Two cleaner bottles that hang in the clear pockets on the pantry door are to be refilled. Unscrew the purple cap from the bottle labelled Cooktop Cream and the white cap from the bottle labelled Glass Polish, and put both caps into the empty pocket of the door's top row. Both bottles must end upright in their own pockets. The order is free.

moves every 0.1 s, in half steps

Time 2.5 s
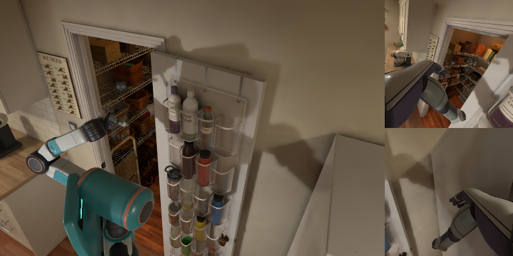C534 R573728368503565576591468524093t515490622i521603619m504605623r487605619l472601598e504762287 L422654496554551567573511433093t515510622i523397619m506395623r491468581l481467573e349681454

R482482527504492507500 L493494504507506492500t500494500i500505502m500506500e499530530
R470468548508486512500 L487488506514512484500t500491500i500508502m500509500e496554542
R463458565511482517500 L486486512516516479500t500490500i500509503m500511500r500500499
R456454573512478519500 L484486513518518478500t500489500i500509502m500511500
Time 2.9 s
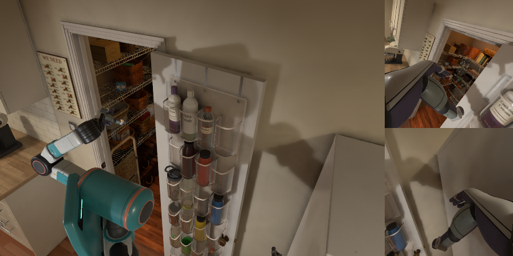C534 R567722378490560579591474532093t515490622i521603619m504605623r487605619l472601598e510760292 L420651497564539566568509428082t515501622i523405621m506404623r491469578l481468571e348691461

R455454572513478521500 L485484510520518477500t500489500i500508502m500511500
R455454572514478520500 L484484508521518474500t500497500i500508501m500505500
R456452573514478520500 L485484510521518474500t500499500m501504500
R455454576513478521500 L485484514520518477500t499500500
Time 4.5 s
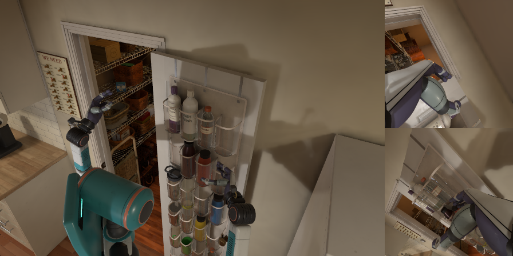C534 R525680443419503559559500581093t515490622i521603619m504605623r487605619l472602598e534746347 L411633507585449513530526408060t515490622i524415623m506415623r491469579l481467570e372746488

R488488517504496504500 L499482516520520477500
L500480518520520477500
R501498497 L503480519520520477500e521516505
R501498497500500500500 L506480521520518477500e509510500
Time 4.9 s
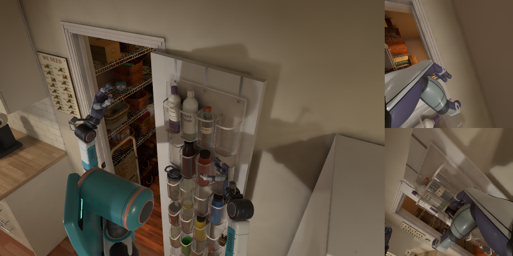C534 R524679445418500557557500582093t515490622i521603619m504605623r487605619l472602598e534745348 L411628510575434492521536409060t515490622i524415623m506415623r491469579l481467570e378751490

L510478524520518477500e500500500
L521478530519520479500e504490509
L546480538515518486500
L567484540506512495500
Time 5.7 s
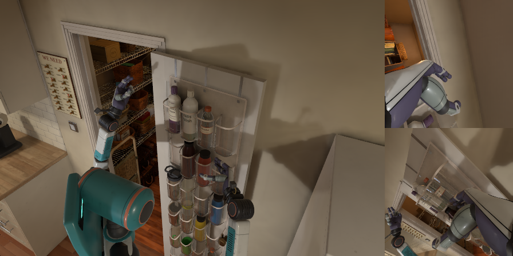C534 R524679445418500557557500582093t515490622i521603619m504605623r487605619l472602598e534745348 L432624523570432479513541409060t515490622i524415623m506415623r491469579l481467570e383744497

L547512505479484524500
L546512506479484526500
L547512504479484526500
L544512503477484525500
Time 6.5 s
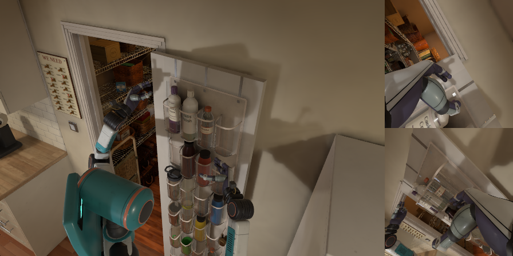C534 R523679445418500557557500582093t515490622i521603619m504605623r487605619l472602598e534745348 L452630527591463518525516405060t515490622i524415623m506415623r491469579l481467570e384726504

L541512502479484524500
L538510501479482524500
L538510501479482524500
L537510502480484523500
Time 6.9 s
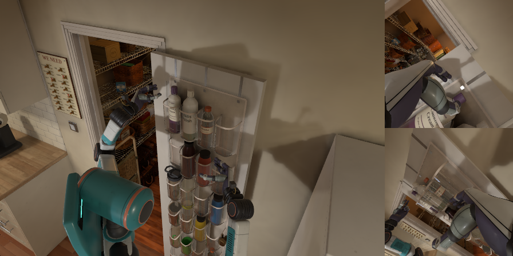C534 R524679445418500557557500582093t515490622i521603619m504605623r487605619l472602598e534745348 L461634528593484534535506407060t515490622i524415623m506415623r491469579l481467570e393713510

L530510501483488520500
L520506499488490513500
L509502500495494507500
hold
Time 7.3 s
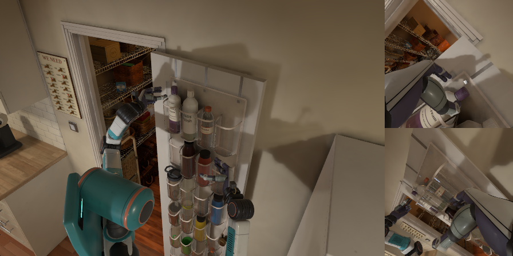C534 R524679445418500557557500582093t515490622i521603619m504605623r487605619l472602598e534745348 L468636528590500543543500410060t515490622i524415623m506415623r491469579l481467570e400706512

hold
hold
hold
L530496514i500499500m500501500
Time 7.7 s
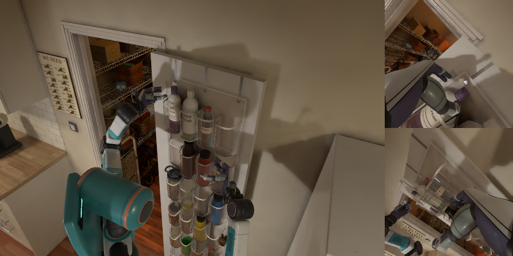C534 R524679445418500557557500582093t515490622i521603619m504605623r487605619l472602598e534745348 L467636529590500543543500410060t515490622i524415623m506415623r491469579l481467570e400706512

L559494529t500496500i500502500m500504500
L566496530500502500500i500503500m500505500
L555496524t500496500m500505500
L524496513i500503500m500505500
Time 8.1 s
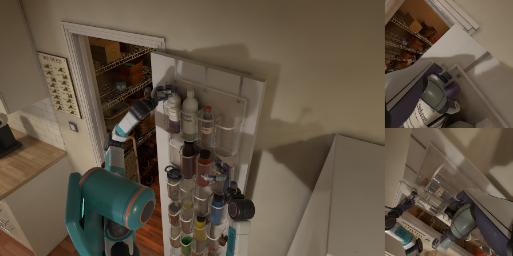C534 R524679445418500557557500582093t515490622i521603619m504605623r487605619l472602598e534745348 L482636535591501542542500409053t515486622i524417623m506419623r491469579l481467570e405702513

L499496503t500498500m500505500
Lt500498500i500503500m500505500
Lt500498500m500505500
Lt500497500i500502500m500505500
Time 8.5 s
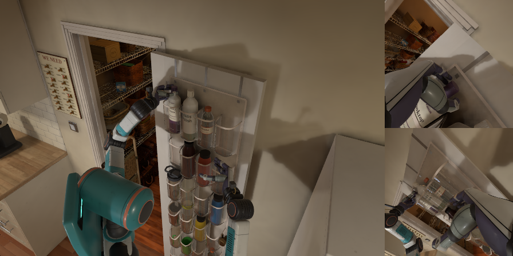C534 R523679445418500557557500582093t515490622i521603619m504605623r487605619l472602598e534745348 L482635535591500542542500409047t515484622i524420623m506425623r491469579l481467570e406702513

Li500502500m500505500
R494498496 Lt500497500i500502500m500505500
R498498496 Lt500497500i500503500m500505500
L504500500t500496500i500506500m500505500
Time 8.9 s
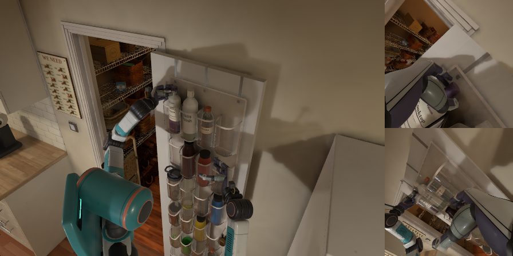C534 R523679445418500557557500582093t515490622i521603619m504605623r487605619l472602598e534745348 L481635535590500543543500410038t516481622i524423623m506432623r491469579l481467570e405702513

Lt499496500i500507500m500505500
Lt499495500i500507500m500505500
Lt500495500i500507500m500505500
Lt500500499i500507500m500501500
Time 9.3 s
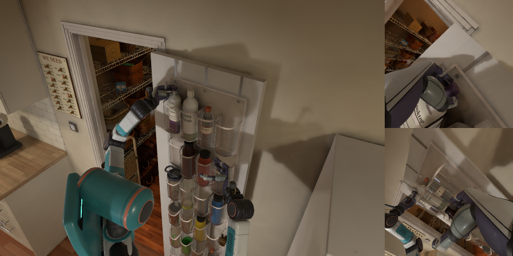C534 R523679445418500557557500582093t515490622i521603619m504605623r487605619l472602598e534745348 L481635535591500542542500409028t515477622i524431623m506436624r491469579l481467570e406702513

R500500500 Li500507499m500500499
Lt500501500i500507499
hold
Lt501491499i499502500m500505499r500500498
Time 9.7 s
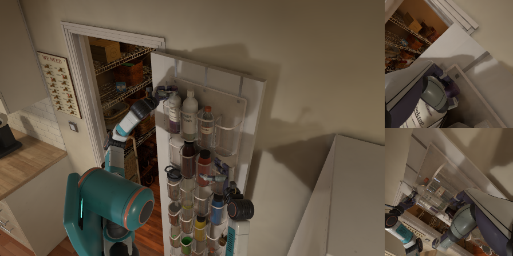C534 R524679445418500557557500582093t515490622i521603619m504605623r487605619l472602598e534745348 L482635535591500542542500409028t515480622i524438623m506436623r491469579l481467570e406702513

L499500498t502482496i499504499m500508498r500501496l501501497
Lt502477493i499507498m499510496l502501496
Lt502480494i499509498m499510496r500501496
Lt501480494i498511497m499512495r500501496l502500496
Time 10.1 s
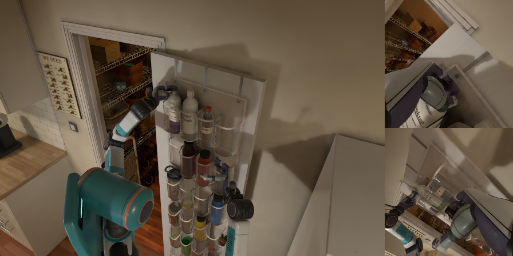C534 R524679445418500557557500582093t515490622i521603619m504605623r487605619l472602598e534745348 L481635535591500542542500409023t515476622i524437623m506438623r492470575l482468567e406702513

Lr500501496l501501496
Lr500501496l501501496
Lt502479494r500501496l501501496
L498492501r500501496l501500496
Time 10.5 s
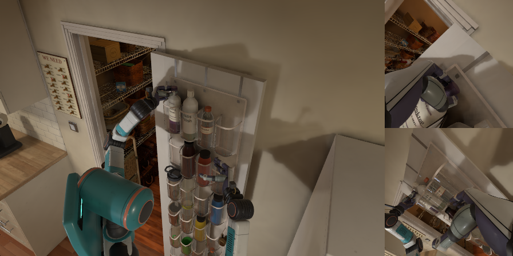C534 R523679445418500557557500582093t515490622i521603619m504605623r487605619l472602598e534745348 L481635535591500542542500409023t515476622i523438623m506438623r492471571l483469562e406702513

L498472501r500501496
L499448498r500501496l500500498
L500426496e540452500
L500412496i499509498r500500497l500500499e545440496
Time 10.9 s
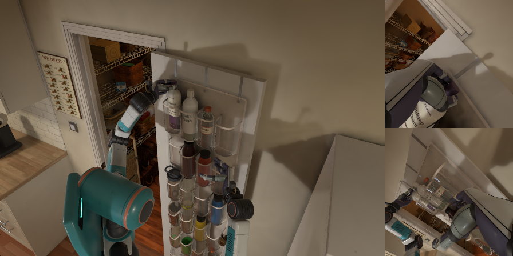C534 R524679445418500557557500582093t515490622i521603619m504605623r487605619l472602598e534745348 L482625536591500542542500409022t515476622i523439622m506439623r492472567l483470558e412695514

L496400496e547434490
L496396497501500497500
L496396497
R499498498 L498402496r500499498
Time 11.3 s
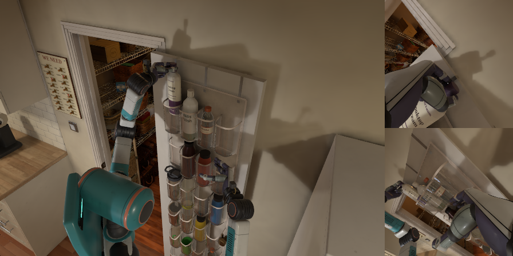C534 R524679445418500557557500582093t515490622i521603619m504605623r487605619l472602598e534745348 L481603535591500542542500409022t515476622i523439623m506439623r492472566l483469557e423679510

L498416496502498499500
R499500498 L496430497
L495440498e513454473
L492450493501502497500
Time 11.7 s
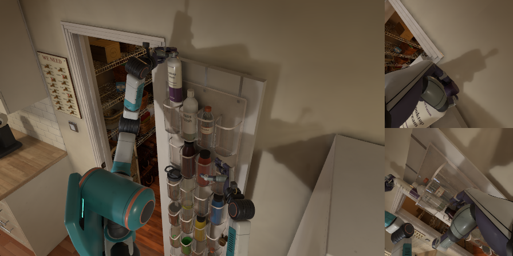C534 R524679445418500557557500582093t515490622i521603619m504605623r487605619l472602598e535745348 L482588535591500542542500409022t515476622i523439623m506439623r492471565l483469557e430666504

L481466476501508497500
L484480459502516499500
L487492444502522499500
L487500433500526500500
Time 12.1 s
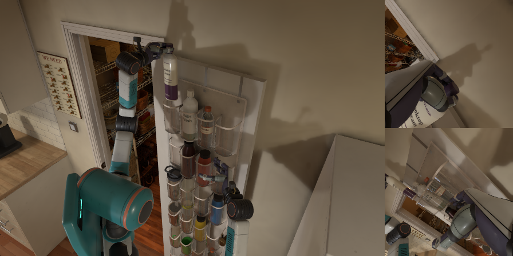C534 R523679445418500557557500582093t515490622i521603619m504605623r487605619l472602598e534745348 L478581526595499532532501405022t515476622i523439623m506439623r492471565l483469557e429663502

R500498500 L479500423500532500500
L469500415500536500500e484496499
R493498499 L470508414500536500500e482500500
L480518420500536500500t501479493i499508498r499500498e489508505
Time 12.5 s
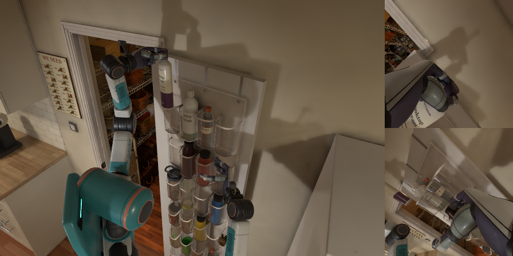C534 R523679444418500557557500582093t515490622i521603619m504605623r487605619l472602598e534745348 L474582507600499507507501400022t515476622i523439623m506439623r492471565l483469557e426663502

L501532430501536502500e496520513
L513546437499536503500e495534521
L521562445499536503500
L529574450500536500500
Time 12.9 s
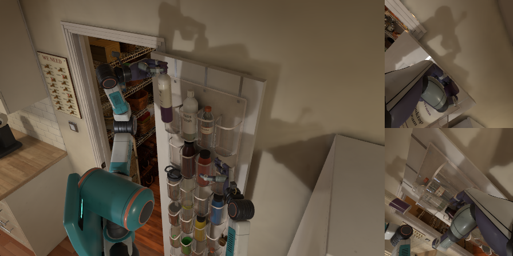C534 R524679445418500557557500582093t515490622i521603619m504605623r487605619l472602598e534745348 L476593492598500480480501402022t514476622i523439623m506439623r492471564l483469557e425670506

R498498501 L536582455500536500500
L542586459501534502500
L544586458501534502500
L541586457498534501500
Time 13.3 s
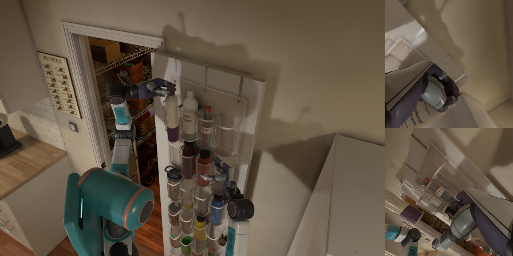C534 R524679445418500557557500582093t515490622i521603619m504605623r487605619l472602598e534745348 L484611481590500456456501410022t514476622i523439623m506439623r492471564l483469557e420687513

R496498497 L539584458498534501500e443568511
L539584458501534502500
L540586460501534502500
L544586458500534500500
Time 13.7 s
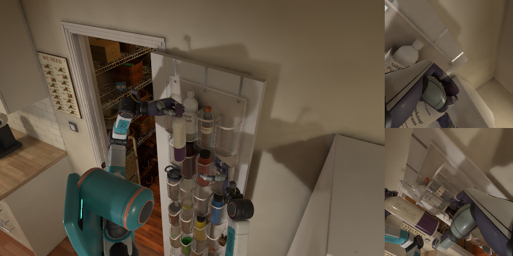C534 R523679445418500557557500582093t515490622i521603619m504605623r487605619l472602598e535745348 L493630471576500435435501424022t514476622i523439623m506439623r492471564l483469557e408700514

L544586458500534500500
R493500504e502496495 L542582459500534500500
R475500517e508482489 L537572466500530500500
R455498531e507482501 L530560471500524500500t503479493
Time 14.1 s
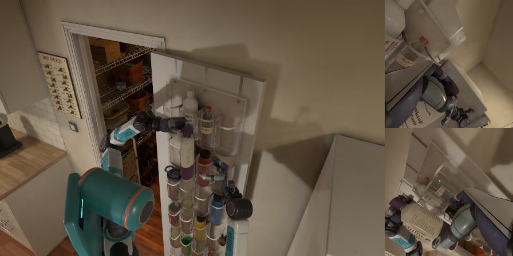C534 R522679447418500557557500582093t515490622i521603619m504605623r487605619l472602598e536743347 L502648461557500418418501443022t514476622i523439623m506439623r492471564l483469557e400706512

R439498539e509476504 L521546479500516500500
R429500547e508472512 L512530487500510500500
R429500547e508470516 L505514493501506502500
R432498543e510462515
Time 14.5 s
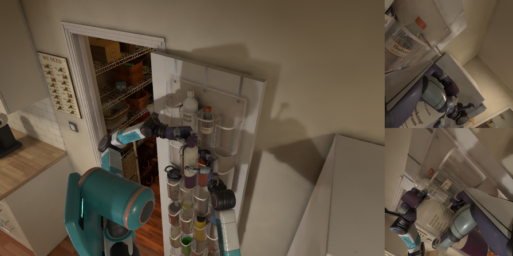C534 R509679455418500557557500582093t515490622i521603619m504605623r487605619l472602598e537737350 L505655458550500413413500450022t514476622i523439623m506439623r492471564l483469557e400707512

R445498534e511458508
R465500524e510462502
R486500512
hold
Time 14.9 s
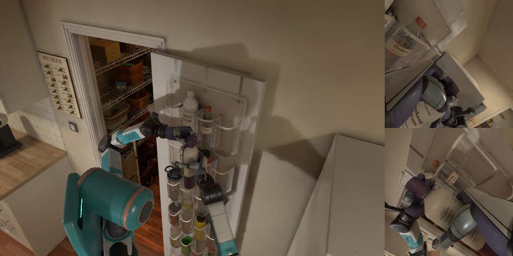C534 R499679462418500557557500582093t515490622i521603619m504605623r487605619l472602598e539730351 L505655458549500413413500451022t514476622i523439623m506439623r492471564l483469557e400707512

hold
R499500498 L496498497
hold
L496498497
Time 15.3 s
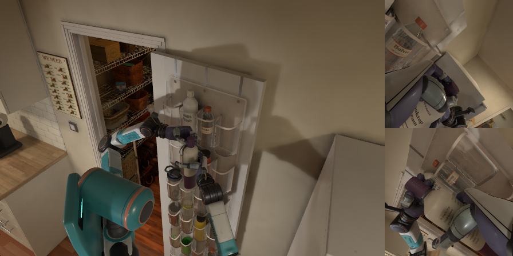C534 R499679462418500557557500582093t515490622i521603619m504605623r487605619l472602598e539730351 L504655458550500413413500450022t514476622i523439623m506439623r492471564l483469557e400707512

R501500497 L498498496
R501500497
hold
R496498497
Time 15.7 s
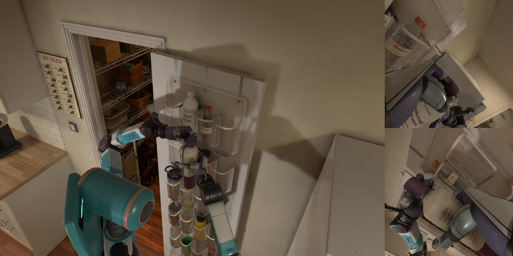C534 R499679462418500557557500582093t515490622i521603619m504605623r487605619l472602598e539730351 L505655457549500413413500451022t514476622i523439623m506439623r492471564l483469557e400707512

hold
hold
L499500498
Rt500504500i500497501m500496500r500496500l500498501
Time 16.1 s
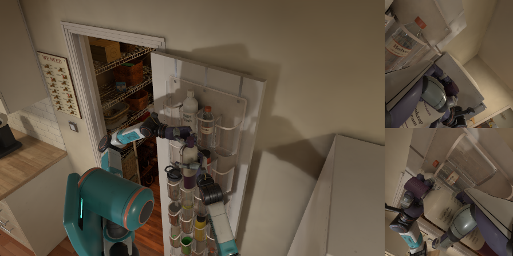C534 R499679462418500557557500582093t515490622i521603619m504605623r487605619l472602598e539730351 L504655457549500413413500451022t514476622i523439623m506439623r492471564l483469557e400707512

Rt500505500i500496501m500495500r500495500l500497502
Ri500496501m500495500
Rt500504500m500495500r500496500 Lt504478493i499507498
Rt500505500m500495500r500495500l500497501
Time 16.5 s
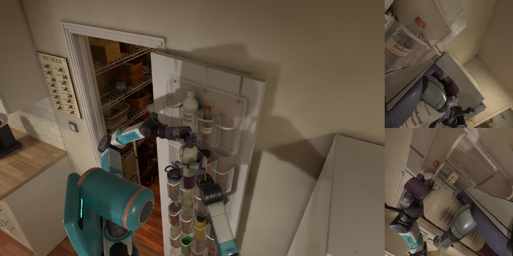C534 R499679462418500557557500582089t515496622i521599620m504599623r488600620l472599600e539730351 L504655457549500413413500451022t514476622i523439623m506439623r492471564l483469557e400707512

Rm500495500l500497502
Rt500505500i500499501m500495500r500496500l500498501 L499498498
Rt500505500i500496501m500495500r500496500l500501500
Ri500501500m500495500r500496500l500498501
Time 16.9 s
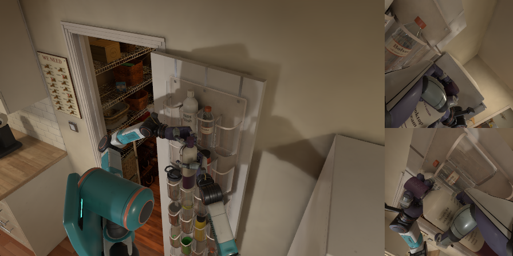C534 R499679462418500557557500582079t515501622i521598621m504593623r488594620l472596601e539730351 L504655457549500413413500451022t515476622i523439623m506439622r492471564l483469557e400707512

Rt500504500i500499500m500495500r500496500l501497502
Rt500503500m500495500r500496500
Rt500503500m500495500r500496500l500496502
Rt500503500m500495500r500496500l500496502
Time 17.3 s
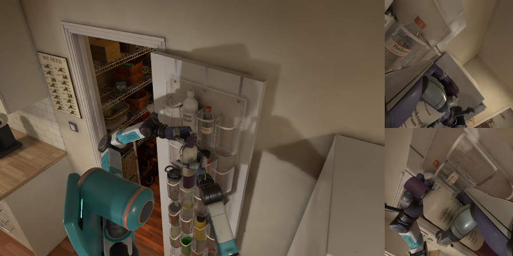C534 R499679462418500557557500582072t515505622i521597621m504587623r488589620l472593603e539730351 L504655457549500413413500451022t515476622i523439623m506439623r492471564l483469557e400707512

Rt500498500i500497501m500495500r500496500l500496502
Rt500497500i500494502m500495500r500496500l500496501
Ri500491502m500495500r500496500l500501500
Ri500489501m500495500r500496500
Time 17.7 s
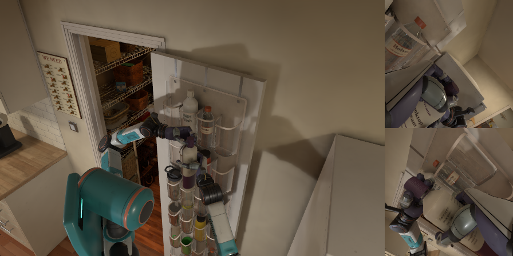C534 R499679462418500557557500582068t515503622i521591622m504581623r488584620l472588604e539730351 L504655457549500413413500451022t515476622i523439623m506439622r492471564l483469557e400707512

Ri500498500m500495500r500495500l500503499
Ri500501500m500495500r500495500
Rm500495500r500495500
Rm500495500r500495500 Lt502478493
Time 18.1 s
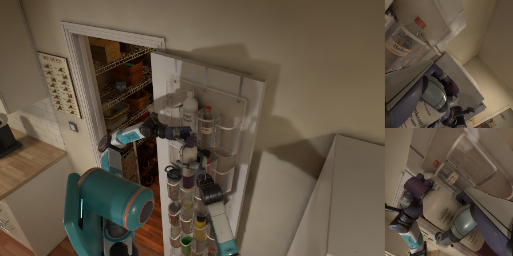C534 R499679462418500557557500582064t515502622i521588623m504575623r488579620l472591604e539730351 L504655457549500413413500451022t515476622i523439623m506439622r492471564l483469557e400707512

Rm500495500r500495500
Rm500495500r500495500
Rm500495500r500494500
Rm500495500r500494500
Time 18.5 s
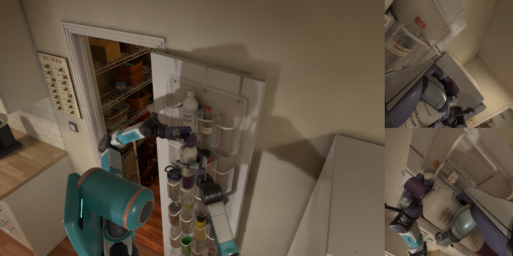C534 R499679462418500557557500582062t515502622i521589623m504568623r488572620l472591604e539730351 L504655457549500413413500451022t515476622i523439623m506439622r492471564l483469557e400707512

Rm500495500r500497500
Rt500509500i500496500m500498499r500502500
Rt500526498i500487501m500495498l500499500
Rt502540493i499479500m500490496l500498501
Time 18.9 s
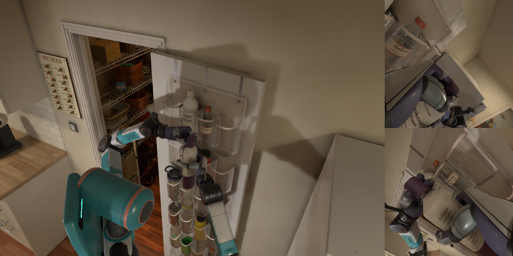C534 R499679462418500557557500582053t515508622i521585623m504567623r488573620l472591604e539730351 L504655457549500413413500451022t515476622i523439623m506439622r492471564l483469557e400707512

Rt503538491i499479499m500486494r500495499l500499500
Rt503532492m500485494r500490498l500501500
Rl500499500
Ri500483500r500494498
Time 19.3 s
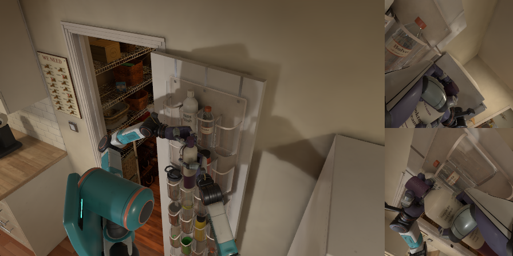C534 R498679461418500557557499582041t516517621i521581623m503566622r487571619l472590604e539730351 L504655457550500413413500450022t514476622i523439623m506439623r492471564l483469557e400707512

hold
Rt501527494r501494499l500503499
Rm501487495r501493499
hold
hold
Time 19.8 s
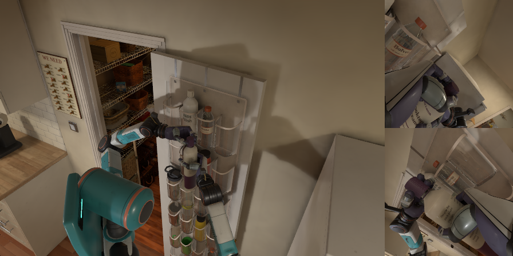C534 R499679461418500557557499582045t516517621i521587623m504566622r488571619l472593603e539730350 L504655458550500413413500450022t514476622i523439623m506439622r492471564l483469557e400707512

Rr500495499l500501500
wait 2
Rl500499501 Lt502484496i500504499m500507497r500500499
Lt500495499i500501500m500502499
Lt500501500i500499500m500499500r499500500
Rr501494499l501498501 Lr499500500
Lt500501500i500499500m500499500r500500499
Lr500500499
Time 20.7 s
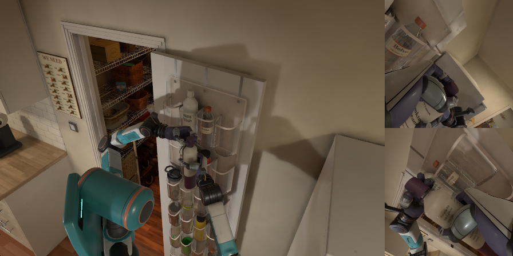C534 R499679462418500557557499582045t516517621i521587623m504566622r488571619l472591604e539730351 L504655457549500413413500451026t514478622i523437623m506437623r492472565l483469557e400707512

R500498500 Lt500503500i500497500m500497500
Lt500506500i500486500m500491500r500500503l500500502
Lt501508500i500484499m500487500r500499506l500499508
Lt501509500i500486499m500486500l500500506
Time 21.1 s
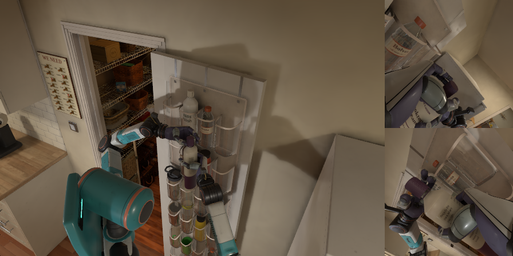C534 R499679462418500557557500582045t516517621i521587623m504566622r488571619l472591604e539730351 L504655457549500413413500451041t514483622i523426623m506429623r492471568l483469560e400707512

Lt501507500i500492500m500489500l500499509
Lt500504500r499498505
Rt501528493m501487495l499500500 Lt500501500r499498505l500499506
Lt500498500r500499503
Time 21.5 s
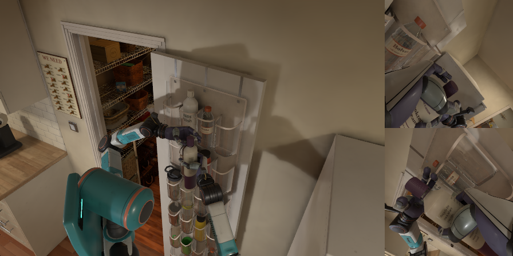C534 R499679462418500557557500582045t516517621i521587623m504566622r488571619l472591604e539730351 L504655457549500413413500451056t515489622i524418623m506418623r491469576l482469568e400707512

R499502498500498500500 L500502500502502499500r500500502
R502512495500494500500 L503508496510508497500t500498500l500499502
R505522488500490500500 L505514493520514495500r500500501
R511534481500486500500 L510522488528520493500
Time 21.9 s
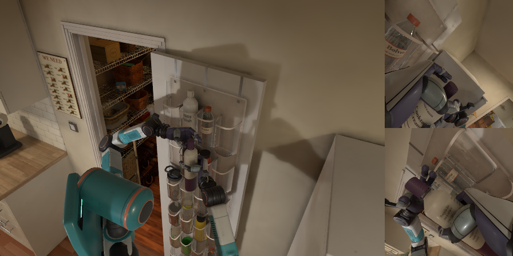C534 R499683460415500552552500585045t516517621i521587623m504566622r488571619l472591604e538733350 L505658456543508410410507458054t515487622i524418623m506418623r491469578l481468570e401706512

R513542478500482500500 L515526486536526491500
R513546478500480500500 L517528485539528489500
R513546476500478500500 L517530485539528489500
R511546477501478502500t499528494i499478500 L516530483539528489500
